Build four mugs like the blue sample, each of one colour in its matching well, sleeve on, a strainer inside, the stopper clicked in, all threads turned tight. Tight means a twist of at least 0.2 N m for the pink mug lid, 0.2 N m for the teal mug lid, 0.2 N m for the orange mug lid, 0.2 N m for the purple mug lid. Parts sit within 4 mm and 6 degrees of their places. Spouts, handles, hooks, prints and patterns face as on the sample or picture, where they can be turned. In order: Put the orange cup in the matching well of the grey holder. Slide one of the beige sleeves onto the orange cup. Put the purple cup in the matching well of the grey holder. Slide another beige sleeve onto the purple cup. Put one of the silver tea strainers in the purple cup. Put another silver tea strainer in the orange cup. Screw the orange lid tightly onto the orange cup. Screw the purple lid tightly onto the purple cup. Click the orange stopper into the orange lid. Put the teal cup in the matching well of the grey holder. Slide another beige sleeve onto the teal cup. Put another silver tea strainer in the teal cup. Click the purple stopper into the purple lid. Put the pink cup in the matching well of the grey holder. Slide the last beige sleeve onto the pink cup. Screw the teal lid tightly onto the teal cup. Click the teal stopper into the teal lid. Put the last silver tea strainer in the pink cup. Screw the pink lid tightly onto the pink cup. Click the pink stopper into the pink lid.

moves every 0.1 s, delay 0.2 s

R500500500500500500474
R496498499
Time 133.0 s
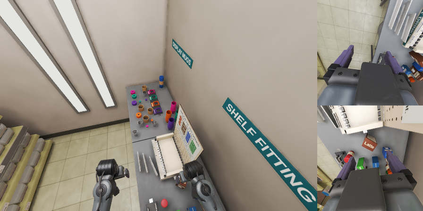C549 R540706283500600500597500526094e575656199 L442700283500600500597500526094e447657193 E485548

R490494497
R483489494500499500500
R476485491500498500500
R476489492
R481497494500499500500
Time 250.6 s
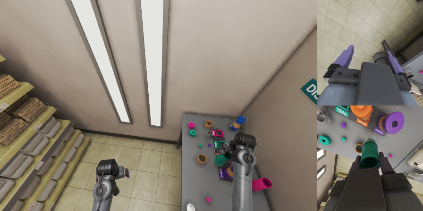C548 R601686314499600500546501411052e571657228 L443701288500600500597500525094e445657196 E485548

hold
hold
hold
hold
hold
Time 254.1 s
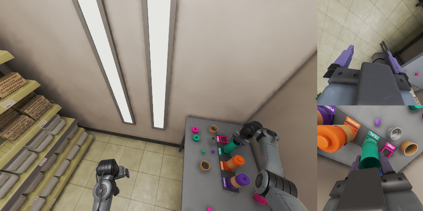C548 R638703336498600498448500585052e607629262 L443698283500600500597500525094e447655193 E485548

R500500501501499500500
hold
R500500500500500500500
R500501500
R500506500500500499500
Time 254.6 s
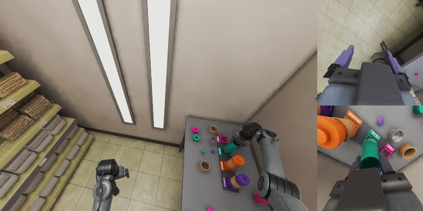C548 R638704336500600500441499581052e609629260 L443698283500600500597500525094e447655193 E485548

R499512500
R499512500
R500508500
R501506500
R501507500
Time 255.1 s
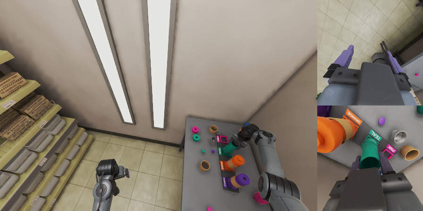C548 R638709336500600500441500581052e609629260 L443698283500600500597500525094e447655193 E485548

R500505501
R500503501
R500502500
hold
hold
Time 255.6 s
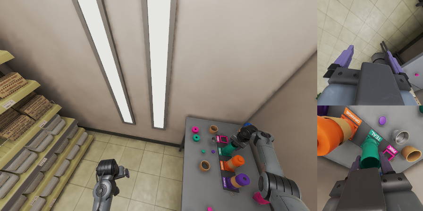C548 R638712336500600500441500581052e609628261 L443698283500600500597500525094e447655193 E485548

R500501500500500500516
hold
hold
hold
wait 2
R500496500500502500500
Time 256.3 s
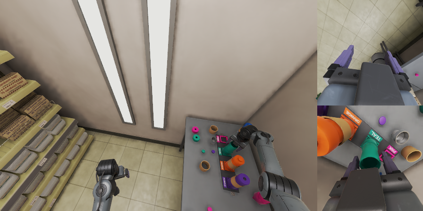C548 R638712336500600500441500581068e609628261 L443698283500600500597500525094e447655193 E485548

R499488500500506500500
R498478499500512500500
R495468498500518500500
R487466494500522500509e473519496
R475472488500525500500e456526495
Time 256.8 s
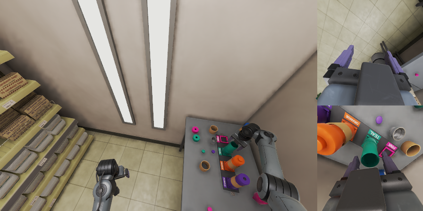C548 R637705335500600500453500588068e608630260 L443698283500600500597500525094e447655193 E485548

R464484480499527501500e445528491
R457495476499529501500e443527484
R456508476499529500500e453524476
R458520477499528500500e468521469
R460527479499528500500
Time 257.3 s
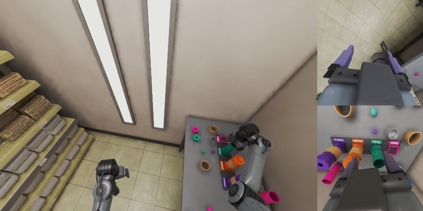C548 R621695327500600501501499600077e584643255 L443698283500600500597500525094e447655193 E485548

R461530480500528500500
R462531480500527500500
R462531480500527501500
R464530481500526501500
R468529483500525500500
